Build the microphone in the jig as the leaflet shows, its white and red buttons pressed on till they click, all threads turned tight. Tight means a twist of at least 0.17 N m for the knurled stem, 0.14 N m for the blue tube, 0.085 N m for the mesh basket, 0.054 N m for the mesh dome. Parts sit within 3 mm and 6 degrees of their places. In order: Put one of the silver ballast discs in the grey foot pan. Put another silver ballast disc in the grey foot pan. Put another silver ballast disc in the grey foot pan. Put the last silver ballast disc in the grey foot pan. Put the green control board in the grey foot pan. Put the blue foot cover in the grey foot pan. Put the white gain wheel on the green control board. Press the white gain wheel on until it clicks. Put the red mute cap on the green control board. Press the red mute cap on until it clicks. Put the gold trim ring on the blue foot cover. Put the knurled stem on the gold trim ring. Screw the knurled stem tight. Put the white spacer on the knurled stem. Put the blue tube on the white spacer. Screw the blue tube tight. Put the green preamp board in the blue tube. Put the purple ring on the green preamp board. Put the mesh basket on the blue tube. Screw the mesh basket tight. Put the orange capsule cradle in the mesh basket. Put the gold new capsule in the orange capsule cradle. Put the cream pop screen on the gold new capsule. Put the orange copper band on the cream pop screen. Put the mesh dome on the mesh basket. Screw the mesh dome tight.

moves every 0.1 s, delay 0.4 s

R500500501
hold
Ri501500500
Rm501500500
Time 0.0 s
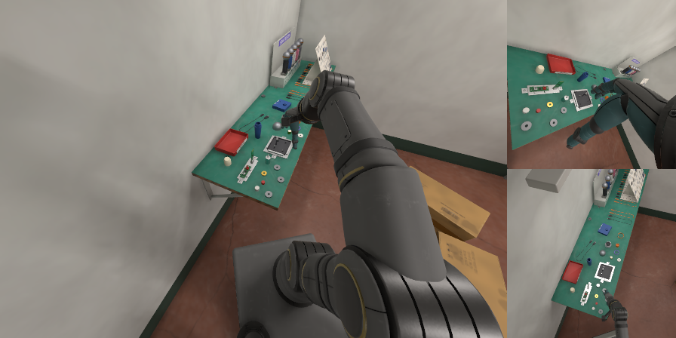C551 R529585356500600500482500598080t513490603i520589604m505590605e532547253

Ri502500500m502500500
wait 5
B500498501
B501494504
B503488509
B505482513
B506477517
B507471521
B509465525
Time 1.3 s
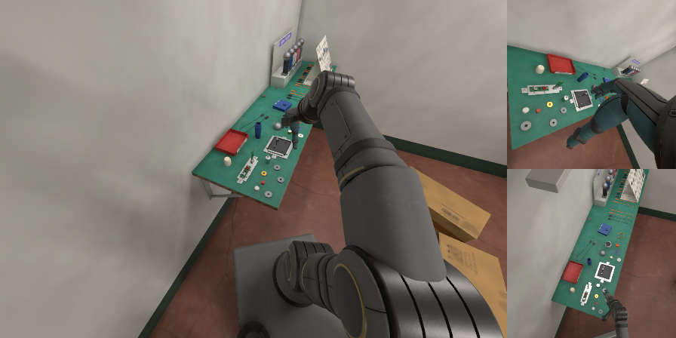C551 R529585356500600500482500598080t513490603i520589604m505590605e533547253

B511460529
B512456533
B513451536
B514447539
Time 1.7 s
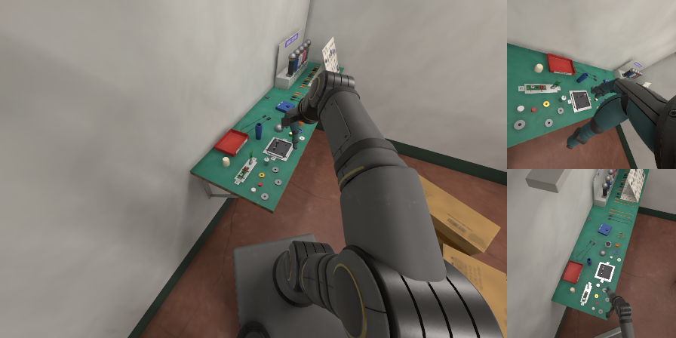C551 R529585356500600500482500598080t513490603i520589604m505590605e533547253

B515443542
B517440545
B518437547
B519435548
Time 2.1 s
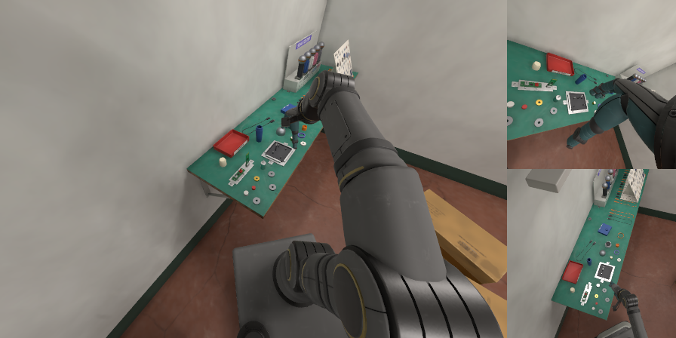C551 R529585356500600500482500598080t513490603i520589604m505590605e533547253

B519433549
B519431551
B520429552
B520429553
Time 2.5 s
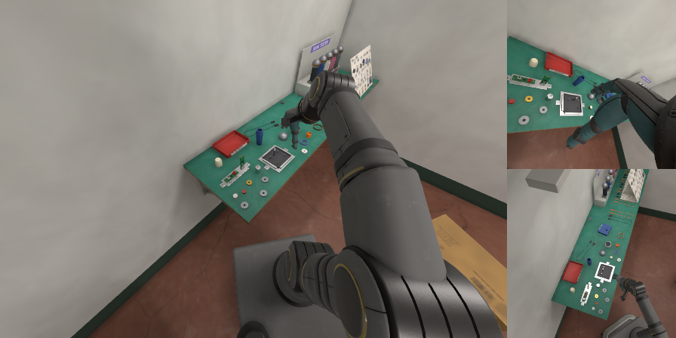C551 R529585356500600500482500598080t513490603i520589604m505590605e532547253

B520429553
R500500501 B520430552
B520430551
B519432550
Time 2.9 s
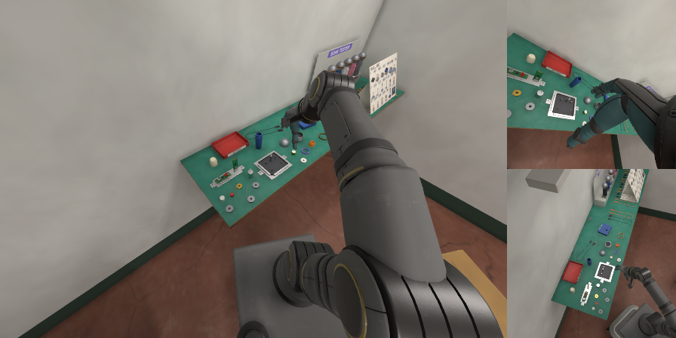C551 R529585356500600500482500598080t513490603i520589604m505590605e532547253

B519434549
B518436547
B517438545
B516442543
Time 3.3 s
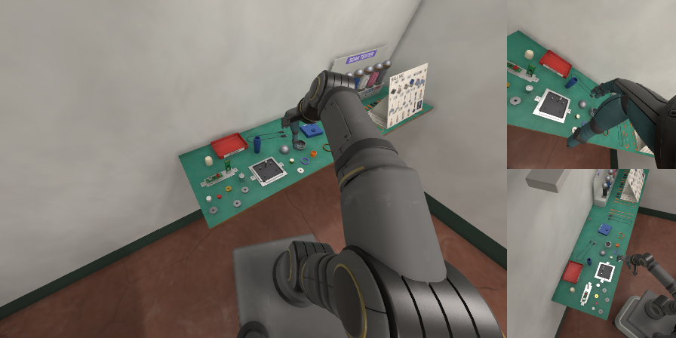C551 R529585356500600500482500598080t513490603i520589604m505590605e532547253

B515446541
B514450538
B512453534
B511458530
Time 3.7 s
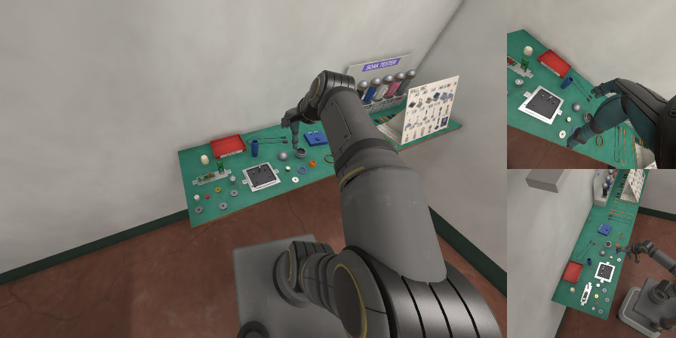C551 R529585356500600500482500598080t513490603i520589604m505590605e532547253

B510463527
B508469523
B506475519
B505480515
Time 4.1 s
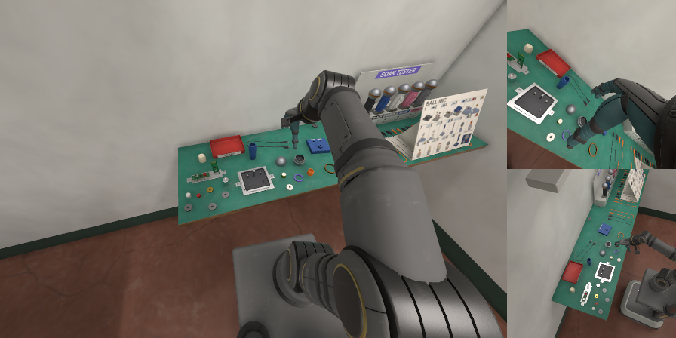C551 R529585356500600500482500598080t513490603i520589604m505590605e532547253

B504485510
B502491506
hold
hold
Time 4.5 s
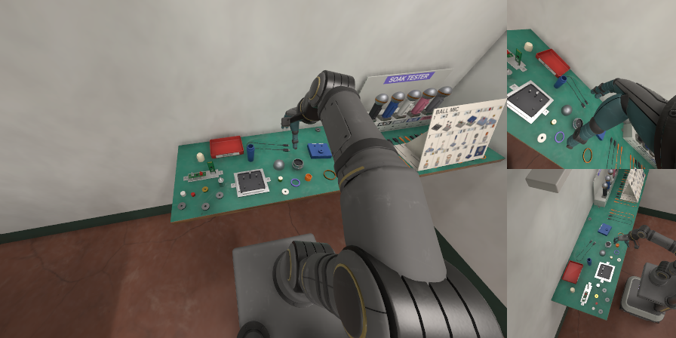C551 R529585356500600500482500598080t513490603i520589604m505590605e532547253

hold
hold
R495504507500496500500t500501500i500497501m500499500
R488509515500492500500t500506501i500491501m500493500
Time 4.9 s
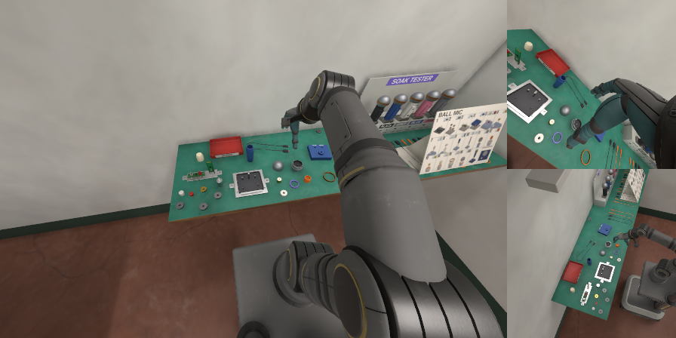C551 R529585356500600500482500598080t513490603i520589604m505590605e532547253

R477516527500486500500t500511501i500486501m500488500
R469522536500481500500t500515501i500488500m500488500
R461527544500476500500t500513500i500490500m500488500
R457530548500474500500t500511500i500496500m500489500
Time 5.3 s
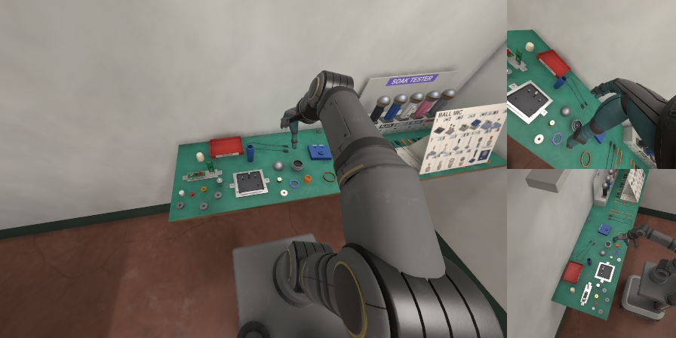C551 R527586358500600500477500597080t513491604i520585605m505588605e533546255

R453532547500474501500t500505500i500496500m500495500
R449532543501475501500t500504500i500496500m500495500
R444532536501479501500t500507500i500497500
R440531529501483501500t500501500m500498500
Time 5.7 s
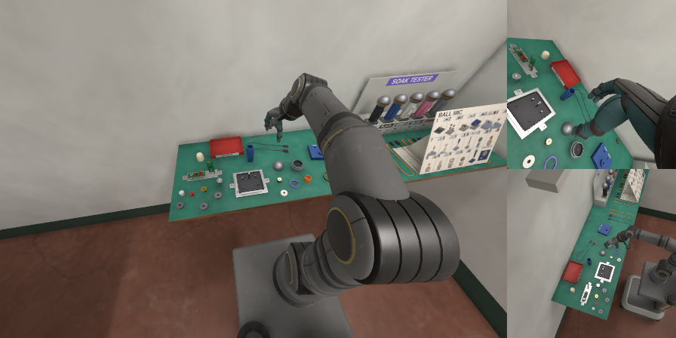C551 R514596372500600499451501587052t513507605i520572606m505572605e534545273

R438531525501485501500t500506499i500497499m500496499
R437531521501485500500t500498500i500499500m500499500
R435532513500487500500
R434532503500490501500
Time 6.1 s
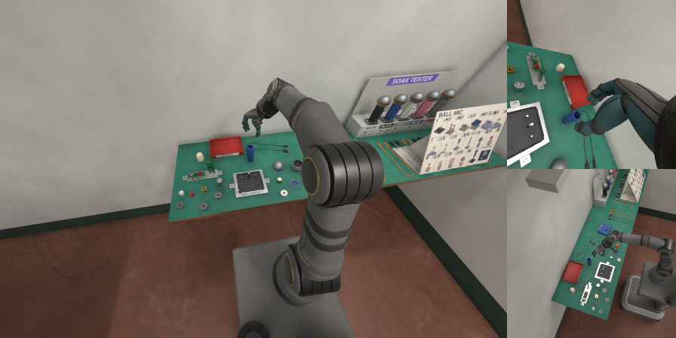C551 R493607386500600499429500570043t513513605i520568606m505568605e530550294

R434531494501493501500m500501500
R435530488501494501500
R438531480501495500500
R441531472500495500500
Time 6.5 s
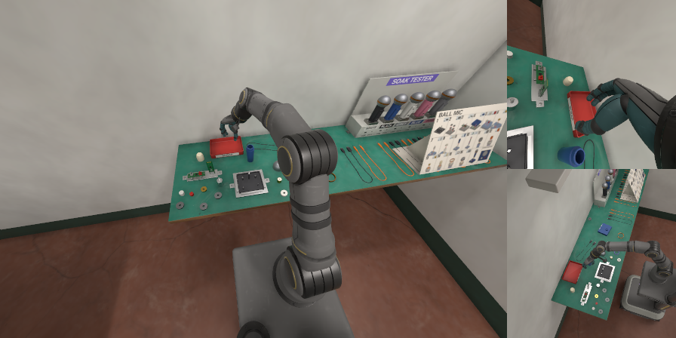C551 R470619391500600499418501558043t513512605i520568606m505567605e522558308

R447531463
R452530456500498501500
R458531450
R463531446500499500500
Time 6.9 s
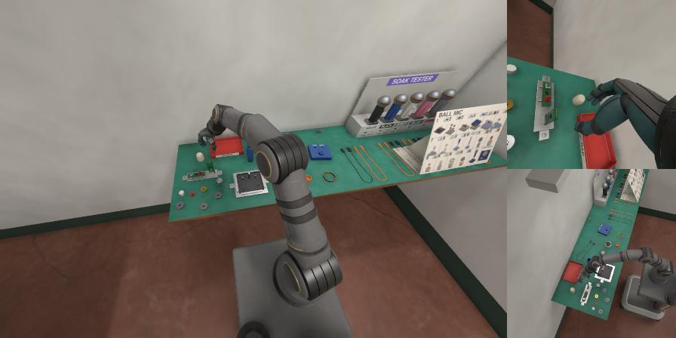C551 R446631385500600500414501552043t513511605i520568606m505568605e512564311

R470531442500499500500
R478530439
R484527441
R488525447
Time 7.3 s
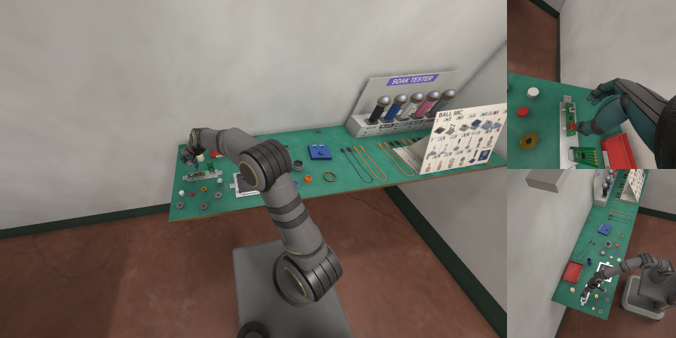C551 R429643367500600500413500550044t513511605i520568606m505568605e504565306

R491519459
R494513472
R497506485
hold
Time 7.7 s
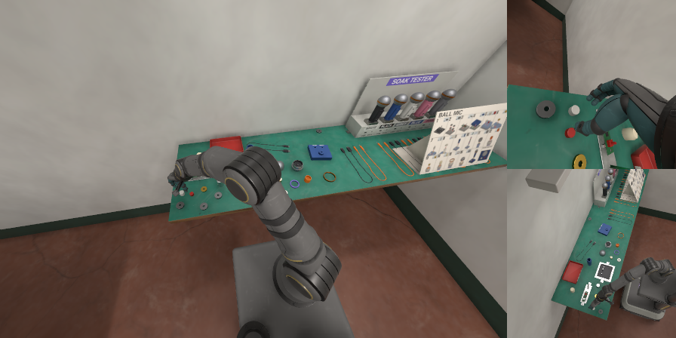C551 R422654345500600500413500549044t513511605i520568606m505568605e499563298

hold
hold
hold
hold
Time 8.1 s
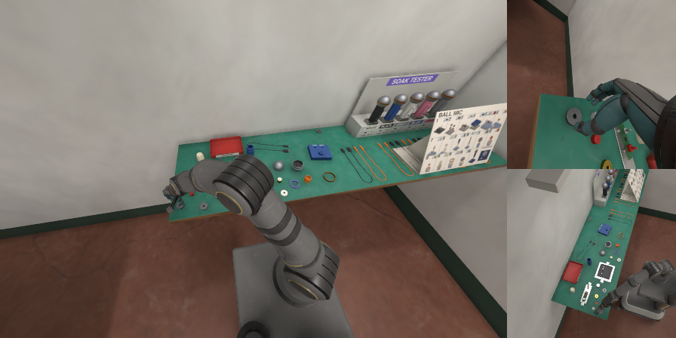C551 R420658337500600500413500550044t513511605i520568606m505568605e496562294

hold
hold
hold
R502499501
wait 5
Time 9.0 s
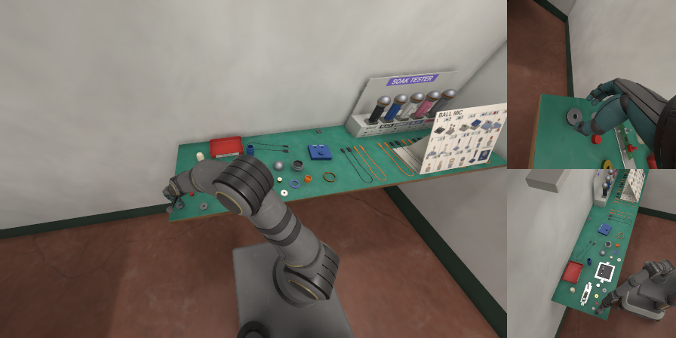C551 R420658338500600500413500550044t513511605i520568606m505568605e496562294

hold
R501505500
R500512500
R500519500
R500521501
R501518501
R501513501
R501506500
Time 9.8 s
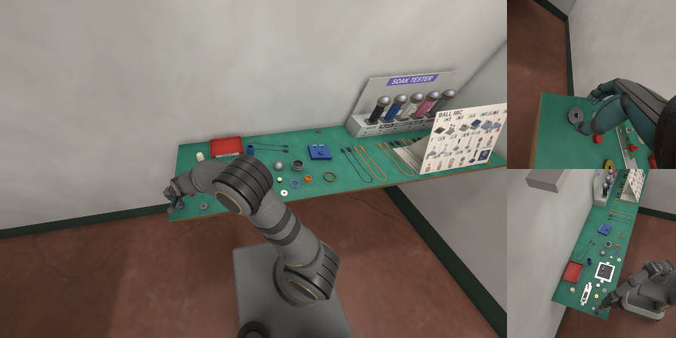C551 R420660338500600500413500549044t513511605i520568606m505568605e495564295

hold
hold
Rt500505500i500495500m500495500
hold
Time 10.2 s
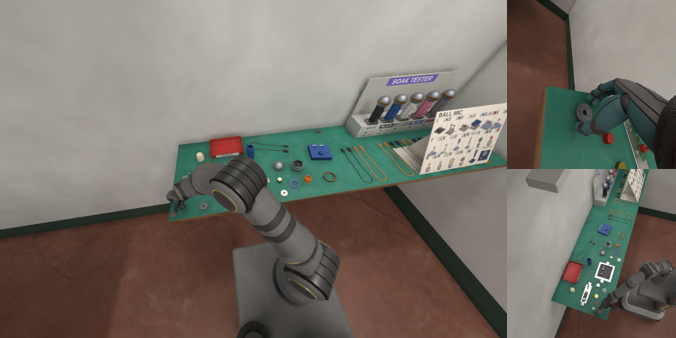C551 R420667338500600500413500550043t513511605i520567605m505567605e494567297

hold
Rt500505500i500494500m500495500
Rm500495500
Rt500505500i500494500m500495500
Rt500505499i500493499m500495500
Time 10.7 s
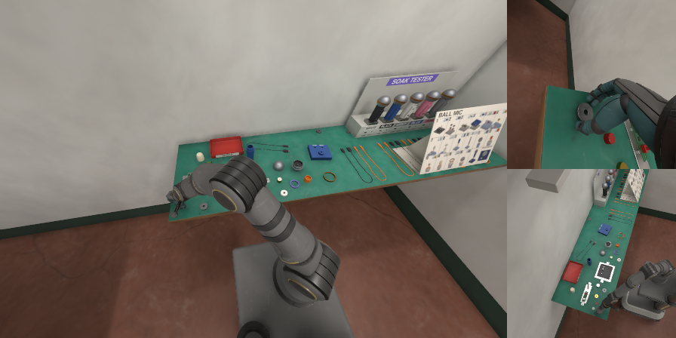C551 R420667338500600500413500550038t513513605i520565606m505563605e493567297

Rt500506499i500493499m500495500
Rt500501500i500493500m501500500
Ri500495500m500501500
Rt500504500i500499500m500498500
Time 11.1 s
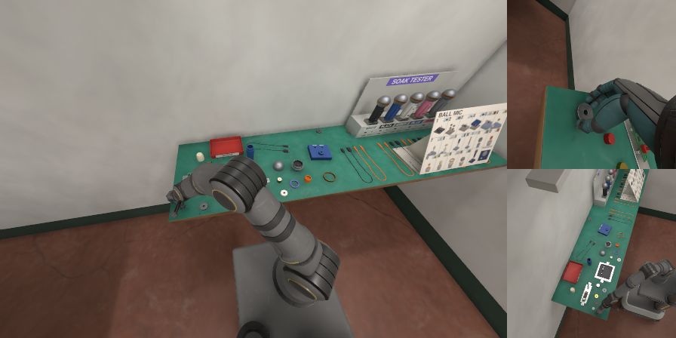C551 R420667338500600500413500550031t513516605i520562606m505558605e494567297

Rt501509499i499498499m500495499
Rt501512497i499497498m500494498
Rt501511498m500495498
R501499500t501512498i500495499m500494498
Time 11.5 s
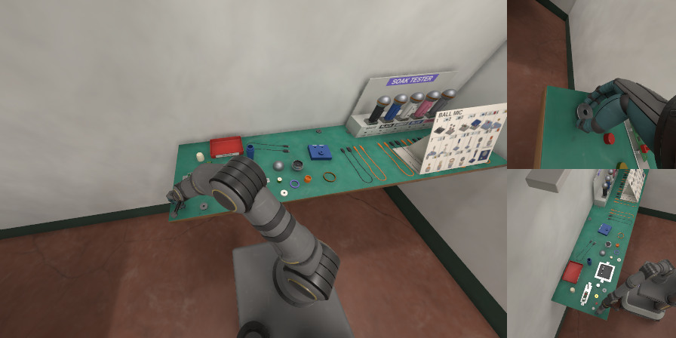C551 R420667338500600500413500550028t512516605i520557606m505558606e494567297

R501493500
R500487500
R501482500
R501484501
hold
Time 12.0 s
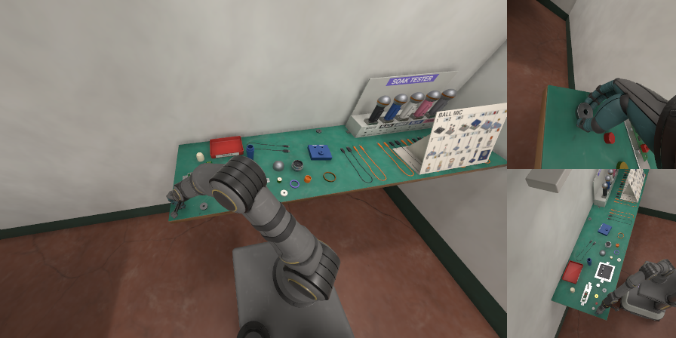C551 R420667338500600500413500550026t513518605i520557605m506556605e494566297

hold
hold
R508496504
R516494508500502500500
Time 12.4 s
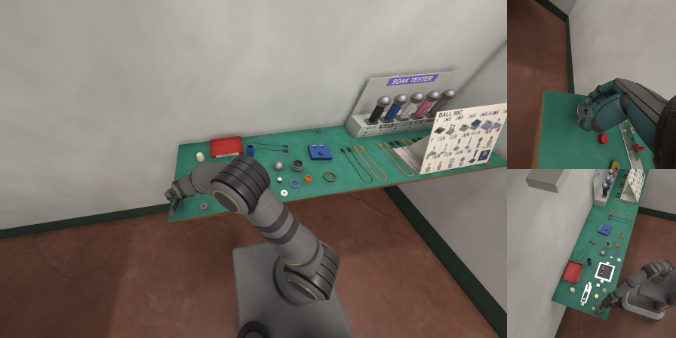C551 R420661338500600500413500549026t513518605i521557605m506557605e495564295

R529490514500504500500
R539487519500506500500
R549484524500507500500
R555482528500508500500
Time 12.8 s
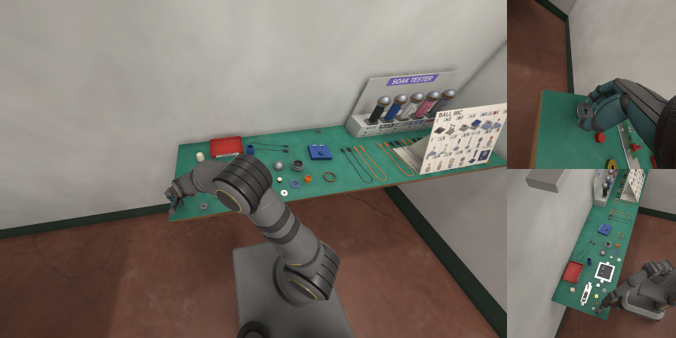C551 R422660339500600500413500550026t513518605i521557605m506557605e497563296

R558481530499508500500
R559481530499509500500
R560484530499509500500
R561488529500509500500
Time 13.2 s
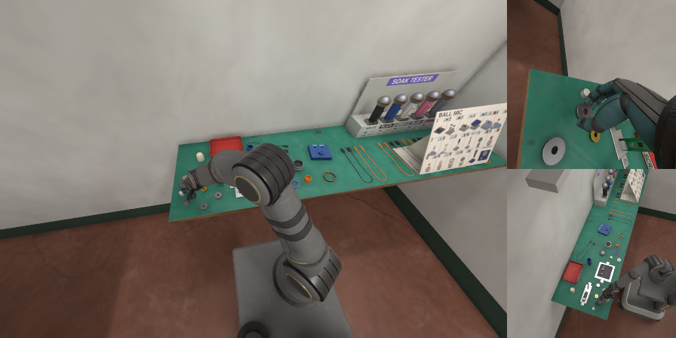C551 R439655347500600500418500557026t513518605i521557605m506557605e509557297

R561492530500509500500
R560495530499509500500
R556496529499508500500
R549497525500508500500
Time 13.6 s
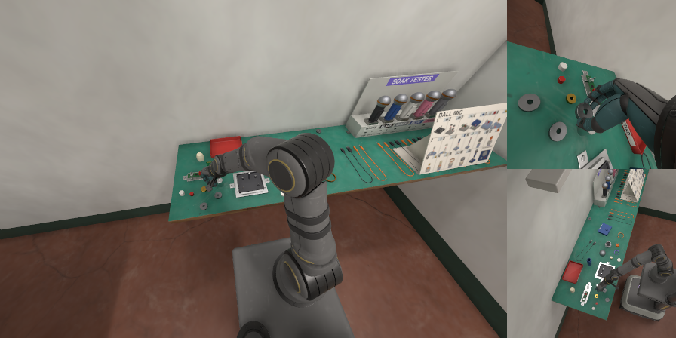C551 R460649358499600499425500566026t513518605i521557605m506557605e523552298

R537499519500506500500
R525502512
R514502507
hold
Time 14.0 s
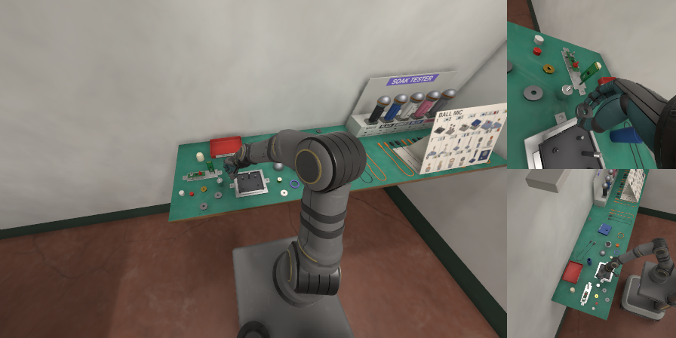C551 R481647368499600499433500574026t513518605i521557605m506557605e533552299

hold
hold
hold
hold
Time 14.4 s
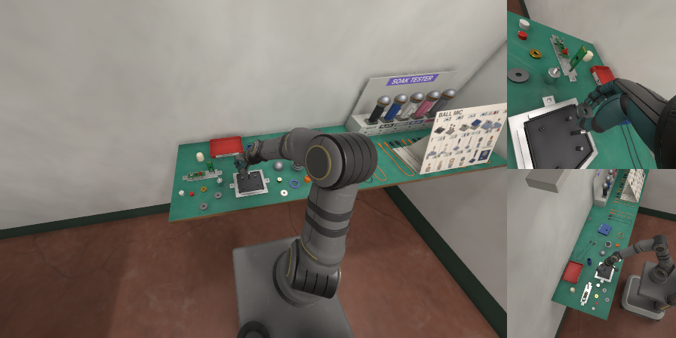C551 R488648372499600499435500576026t513518605i521557605m506557605e536552300

R500500500
Rt502511498m499495499
hold
R500500500
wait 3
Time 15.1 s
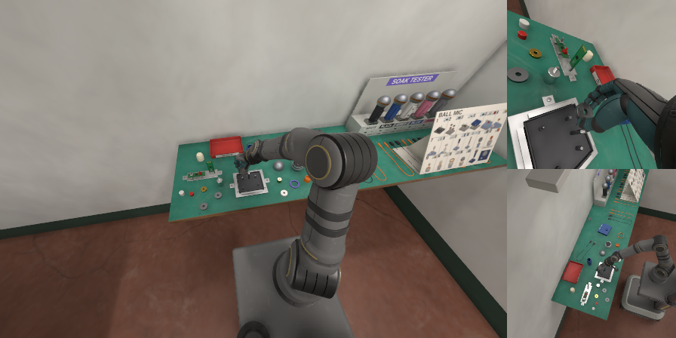C551 R488648371499600499435500576026t513518605i521557605m505556605e536552300

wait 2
R500506500
R500514500
R501521500501500500500
R501524500
R501520500
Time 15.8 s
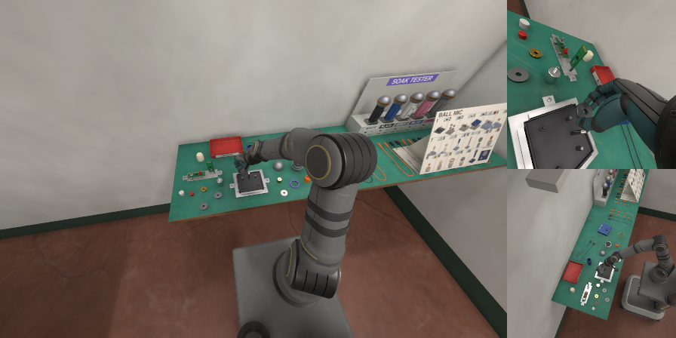C551 R487648371499600499435500576026t513518605i521557605m505556606e536552300

R501514500
R500509500
R500508500t500511498i498494499
R500509500
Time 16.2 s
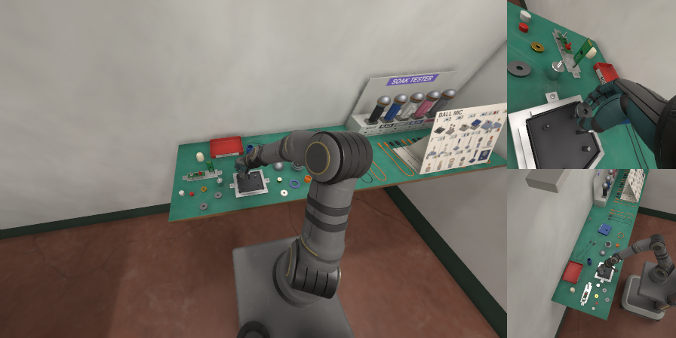C551 R487656371499600500435500576026t514518605i521557605m505556606e538556306

R501510500
R501509500
R500507500
R500504500
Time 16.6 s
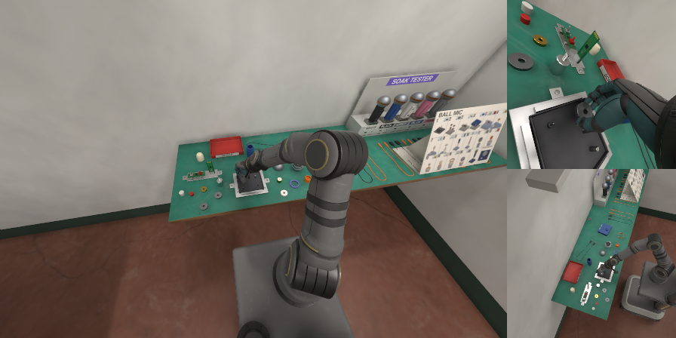C551 R487660371499600500435500576026t513518605i520557606m505556606e539558308

hold
hold
hold
Rt500505499i500497499m500498499
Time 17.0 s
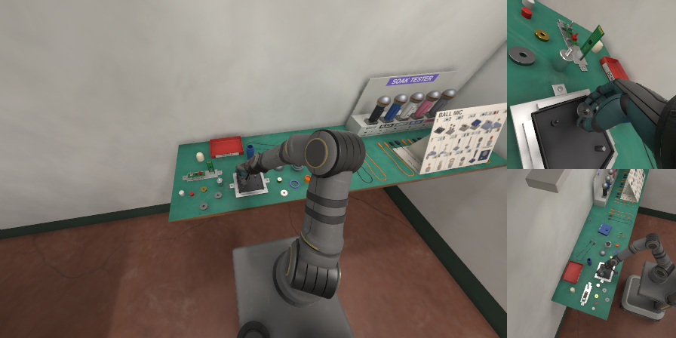C551 R487663371499600500435500576026t513518605i519557606m505556606e539559311

Rt499500500i500499500m500499500
Rt500499500i500501500m500501500
Rt500499500i500502500m500502500
Rt500498500i500503500m500503500
Rt500497500i500503500m500503500
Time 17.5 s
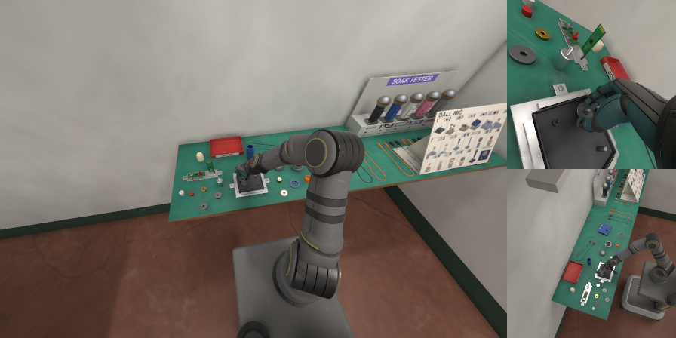C551 R487663371499600500435500576027t513517605i520558606m505557606e539559311

Rt500495500i500506500m500507500
Rt500498500
hold
Rm501503500
